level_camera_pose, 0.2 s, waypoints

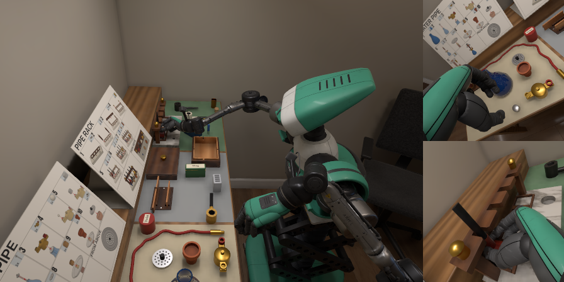R -224 790 1162, -88 44 -16, -16 4 99, 4, tips 15 32 124, 16 58 125, 7 45 63, -10 43 56, -22 42 51. L 140 604 451, 0 100 0, 100 0 5, 31, tips 15 -24 124, 23 -70 125, 6 -70 125, -10 -41 66, -21 -39 59. Base. Camera 867, 3 59 81, 100 -5 0
R444698541412544484484504599004t500500500i500500500m500500500r500500500l500500500 L535651363500600500600500505031t500500500i500500500m500500500r500500500l500500500 B500500500

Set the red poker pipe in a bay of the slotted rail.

R444699541412544484484503599000t501513496i502488495r500499500l501499501 L535651363500600499600500504031l501500499
